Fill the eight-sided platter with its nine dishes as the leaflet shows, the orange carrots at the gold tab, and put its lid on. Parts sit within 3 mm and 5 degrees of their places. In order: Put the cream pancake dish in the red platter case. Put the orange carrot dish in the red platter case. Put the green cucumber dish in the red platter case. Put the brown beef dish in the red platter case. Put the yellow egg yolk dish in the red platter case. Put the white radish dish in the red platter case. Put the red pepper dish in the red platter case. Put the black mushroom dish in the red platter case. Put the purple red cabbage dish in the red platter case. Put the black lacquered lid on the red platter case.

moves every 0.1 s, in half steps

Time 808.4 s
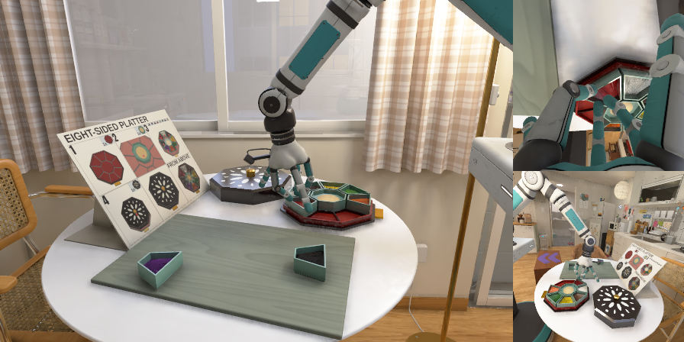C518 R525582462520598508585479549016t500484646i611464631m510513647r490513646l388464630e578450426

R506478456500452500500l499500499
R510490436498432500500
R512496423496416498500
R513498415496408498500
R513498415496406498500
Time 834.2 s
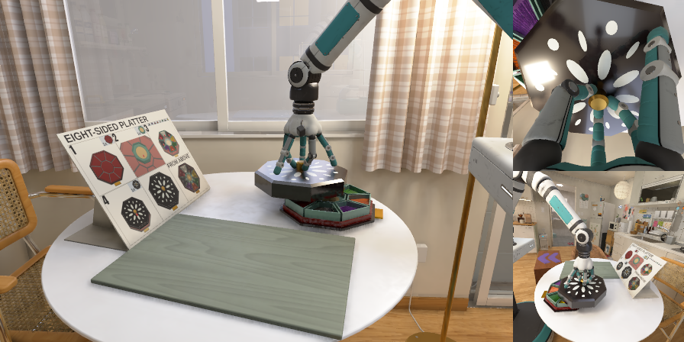C518 R536571488499600500457499590023t500482646i600467640m512517646r488517647l408470644e594442435

R580502434
R565502448
R546500463
R525498479
R510496493
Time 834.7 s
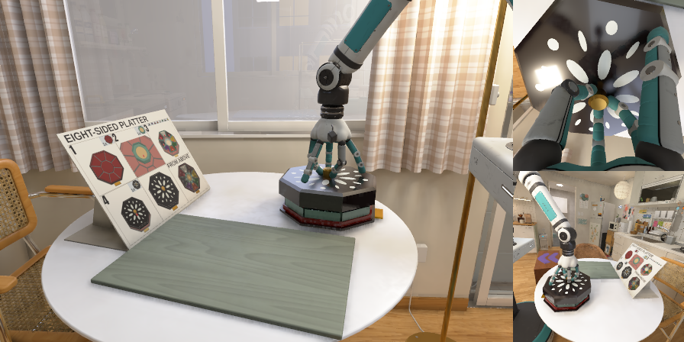C518 R550572476499600500457499590023t500482646i600467640m512517646r488517647l409470645e603435428

hold
hold
hold
R502500498
R502504498
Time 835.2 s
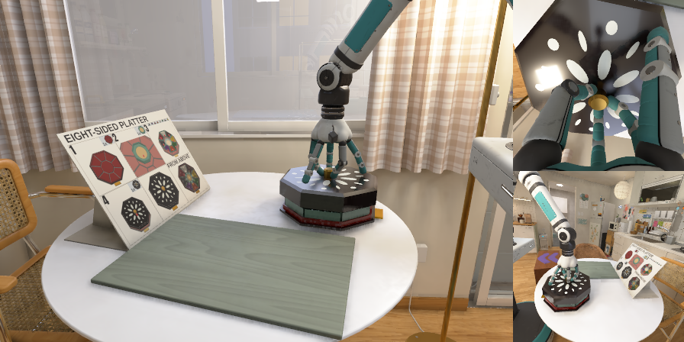C518 R551572475500600500457500590023t500482646i600467640m512517646r488517647l409470645e603435428

R502508500500500498500
R500508500
R500508500
R502506498502498500500
R502508498
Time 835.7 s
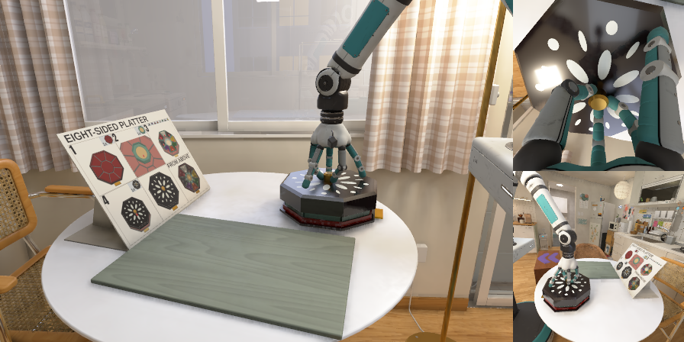C518 R551575475501600501456500590023t500482646i600467640m512517646r488517647l409470645e601437429

R502508498
R502508500
R502508500
R502508500
R500508500
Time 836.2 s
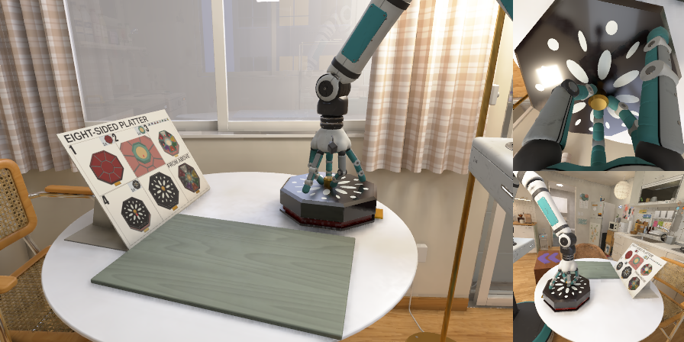C518 R551579475501600501456500590023t500482646i600467640m512517646r488517647l409470645e599438431

R502508500
R502508500
R502506500
R502506500t500527481r515476482
R502506498
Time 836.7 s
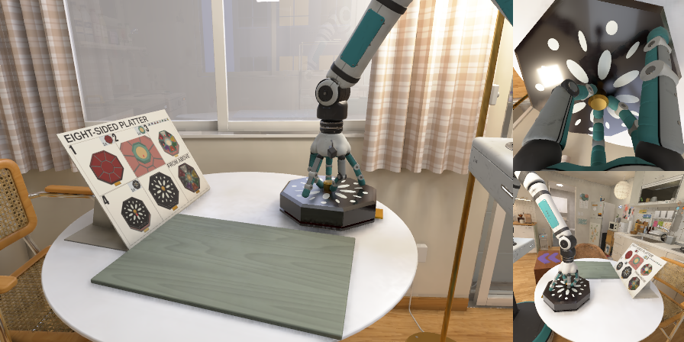C518 R551582475501600501456500590023t500482646i600467640m512517646r487517647l409470645e598439432

R502506498
R500504500
hold
R502500500
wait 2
Rt500515492m492488493r508487493
Rt500499500m500499500r500499500
Rm500501500r500501500
R502500498
Rt500500499m500500499r500500499
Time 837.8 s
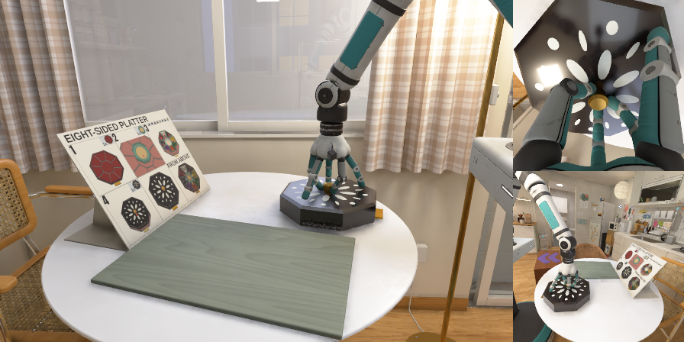C518 R550583475501600501456500590028t500480647i600467640m512518647r486519647l409470645e597440433

Rm501500499r499501499
Rt500495500i501500499m503503500r497504500l499500499
R502498500t500490500i507498495m506507500r495507500l489497493
Rt500486500i508498494m507509500r495508500l485495490
Rt500491500i508497493m504505500r497505500
Rt500498500i506498494r499501500l490497492
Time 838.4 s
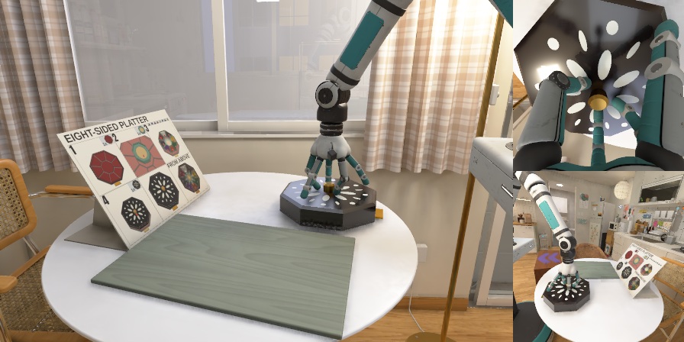C518 R551583475501600501456500590049t500467646i607465635m519526646r481526646l396466636e597440433

Ri506498495l492498494
R502498502
Rl496499497
hold
hold
R502492498t500496500m503504500r498504500
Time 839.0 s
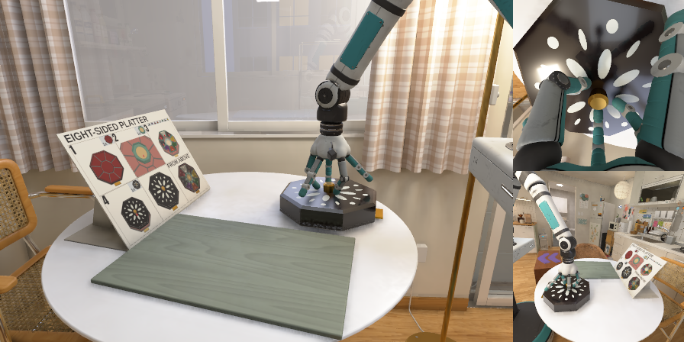C518 R551583476501600501456500590048t500468646i613463629m519526646r481526646l387464629e597440433

R502480498t500492500m505506500r496507500
R502458498t500489500m506508500r494509500
R504438498t500489500m506509500r493509500
R508426492t500489500m507509500r493509500
R515420489t500489500m507510500r493509500
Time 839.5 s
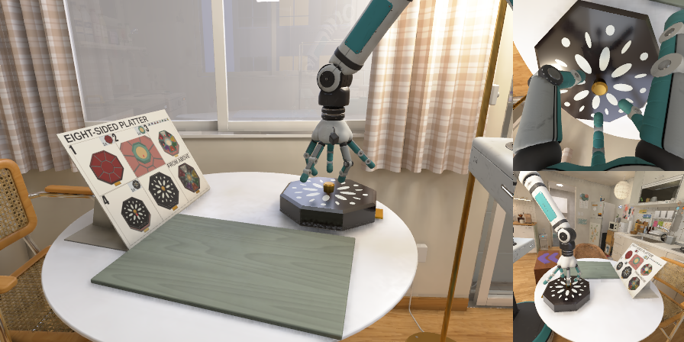C518 R551571475500600501456499590076t500453646i613463629m527537646r473537646l387464629e604434427

R521420483500500498500t500490500m507509500r493509500
R525422479
R527428479
R527438479m501502500
R527462479
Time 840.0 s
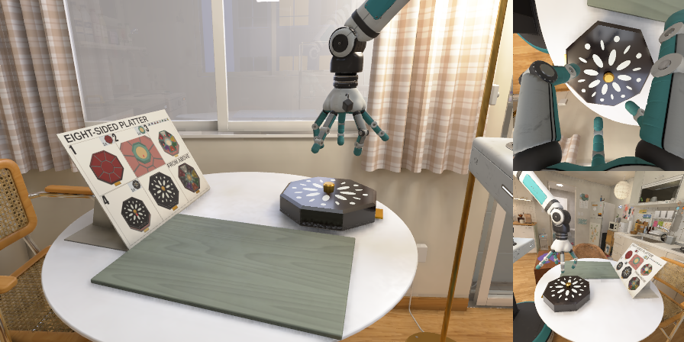C518 R557552470501600501456499590097t500444646i613463629m533545646r467546646l387464629e617427414

R525486481
R521500485
R515504489
R508504494
R504502498
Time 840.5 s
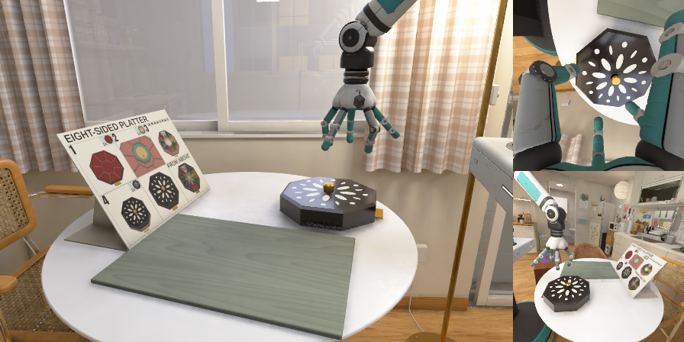C518 R562550466501600501456500590098t500443646i613463629m534546646r466546646l387464629e622426411

hold
hold
hold
hold
hold
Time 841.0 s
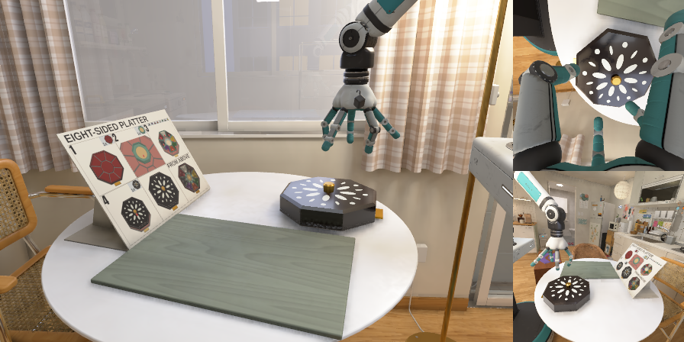C518 R562550466501600501456500590098t500443646i613463629m534546646r466546646l387464629e621426411

hold
hold
hold
hold
hold
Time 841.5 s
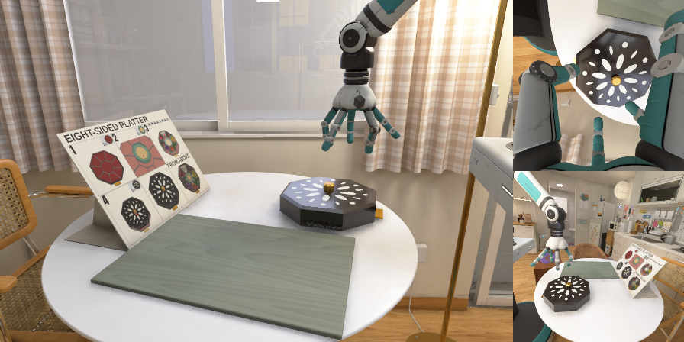C518 R562550466501600501456500590098t500443646i613463629m534546646r466546646l387464629e621426411

done
